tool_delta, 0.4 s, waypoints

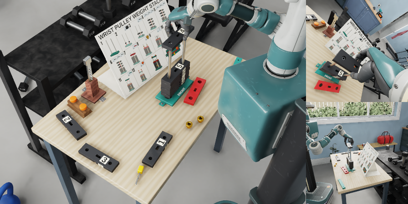R 96 802 1058, 6 99 10, -83 -1 55, 40, tips 15 18 124, 23 73 125, 5 73 125, -10 43 56, -22 41 51. Base. Camera 1108, 0 75 67, 100 0 0

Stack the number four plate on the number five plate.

R514498612500500500485t501534490i499483496m500482493r500500500l500500500 B500500500
